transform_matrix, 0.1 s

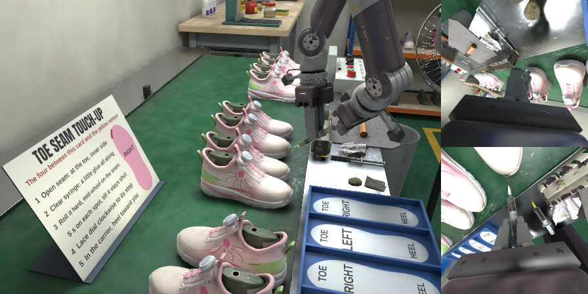R 403 -1 95, -14 17 -97, -52 -85 -7, 16. L 343 35 129, 23 -63 -75, 79 56 -23, 0. Base. Camera 447 915 512, 19 -87 -46, -98 -21 0
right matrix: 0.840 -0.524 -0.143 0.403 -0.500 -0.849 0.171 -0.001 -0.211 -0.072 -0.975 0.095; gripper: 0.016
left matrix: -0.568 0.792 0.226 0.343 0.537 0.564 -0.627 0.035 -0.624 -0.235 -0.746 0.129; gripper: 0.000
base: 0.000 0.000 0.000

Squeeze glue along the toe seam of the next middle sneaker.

right matrix: 0.840 -0.524 -0.141 0.403 -0.500 -0.848 0.173 -0.001 -0.210 -0.075 -0.975 0.094; gripper: 0.000
left matrix: -0.569 0.791 0.227 0.344 0.538 0.566 -0.625 0.035 -0.622 -0.233 -0.747 0.129
